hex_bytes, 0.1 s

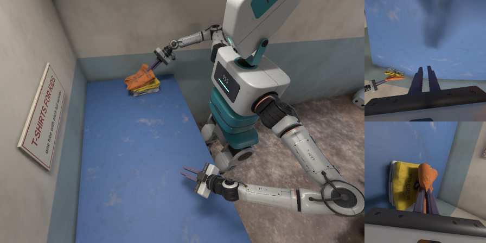R -192 712 1096, -69 63 -36, -56 -78 -28, 7. L 71 766 347, -60 60 53, -43 32 -84, 16. Base. Camera 858, 6 76 65, 100 -8 0

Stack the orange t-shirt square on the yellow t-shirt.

7FA7ED8007EF7FC7FBF6A800800800800800800E02800800800
